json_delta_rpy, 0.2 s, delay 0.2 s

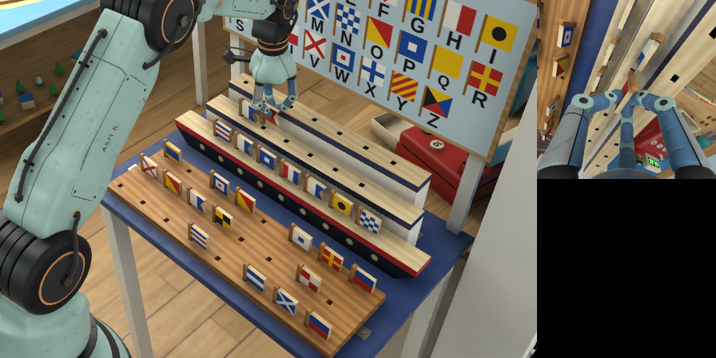R 568 94 929, 4 0 -100, 100 -1 4, 3, tips 0 -14 145, 5 4 143, -6 5 143. Base. Camera -236 -592 1733, 55 47 -69, 67 -74 2

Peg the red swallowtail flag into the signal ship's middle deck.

{"arm": {"position": {"x": 0.1, "y": -0.2, "z": -0.5}, "index": {"index_x": 0.9, "index_y": -0.2, "index_z": 0.1}}}
